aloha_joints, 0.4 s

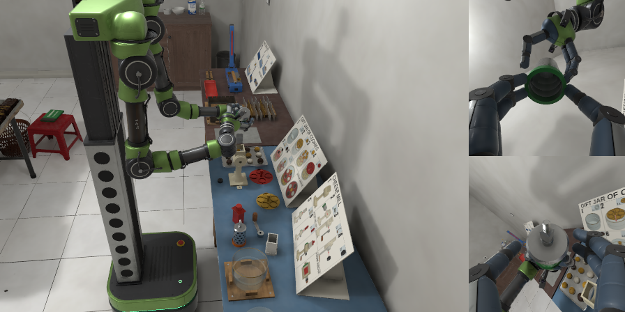R joints -10 -11 112 106 -74 39, 476 46 1182, 60 79 -9, 60 -53 -60, 74, tips 0 -46 145, 12 45 147, -12 45 147. L joints 15 3 78 91 -92 -114, 480 104 1133, 0 -77 64, 33 -60 -73, 50, tips 0 33 144, 12 -34 146, -12 -34 146. Torso joints 768. Base. Camera 256 -1361 1961, 11 81 -58, 99 -11 3
[0.255, 0.048, 1.353, 1.586, -1.612, -1.997, 0.39, 0.000, 0.033, 0.144, 0.012, -0.034, 0.146, -0.012, -0.034, 0.146, -0.169, -0.197, 1.950, 1.854, -1.284, 0.678, 0.58, 0.000, -0.046, 0.145, 0.012, 0.045, 0.147, -0.012, 0.045, 0.147, 0.768, 0.000, 0.000, 0.000]

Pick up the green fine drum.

[0.267, 0.036, 1.373, 1.569, -1.617, -1.992, 0.28, 0.000, -0.001, 0.131, 0.012, -0.005, 0.138, -0.012, -0.005, 0.138, 0.010, -0.321, 2.071, 1.877, -1.454, 0.726, 0.59, 0.000, -0.047, 0.145, 0.012, 0.045, 0.147, -0.012, 0.045, 0.147, 0.768, 0.000, 0.000, 0.000]
